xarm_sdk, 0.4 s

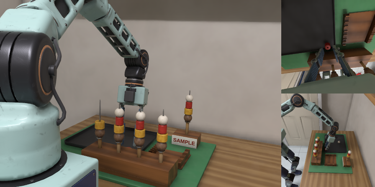R 553 60 894, -26 -4 -96, 15 -99 0, 37. Base. Camera -258 -327 1256, 90 39 -22, 40 -92 3
arm.set_servo_cartesian([552.5, 59.5, 893.8, 179.8, 15.2, 8.6])
arm.set_gripper_position(227)
base.move(0.0, 0.0, 0.0)

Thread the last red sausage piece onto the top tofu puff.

arm.set_servo_cartesian([552.3, 59.4, 873.2, 179.8, 15.2, 8.6])
base.move(-0.1, -0.2, 0.0)
